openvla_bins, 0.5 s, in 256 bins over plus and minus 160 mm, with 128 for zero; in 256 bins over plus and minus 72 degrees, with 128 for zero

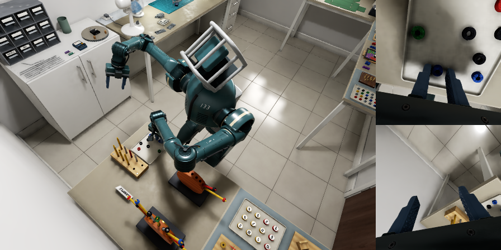R -388 -209 1099, -33 71 63, 88 -1 47, 67. L -162 84 1177, -6 59 81, -81 -50 30, 26. Base. Camera 1036, 7 -58 -81

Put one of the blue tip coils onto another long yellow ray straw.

128 128 128 128 128 128 156 128 130 130 128 128 128 30 128 128 128
